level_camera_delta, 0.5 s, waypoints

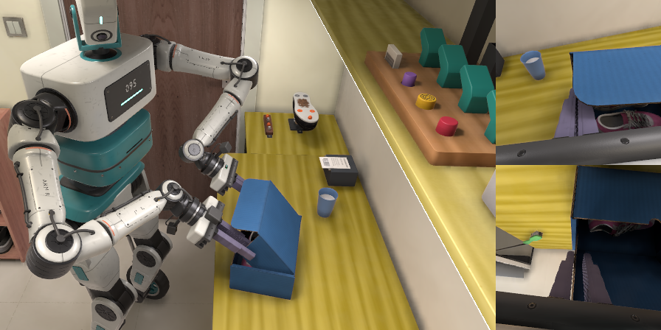R 57 825 736, 82 55 -17, 22 -4 97, 16. L 95 826 938, 83 55 -13, -12 -5 -99, 2. Base. Camera 974, 4 60 80, 100 -6 0

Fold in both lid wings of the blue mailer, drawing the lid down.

R457469485488491507540 L500500500500500500498 B500500500
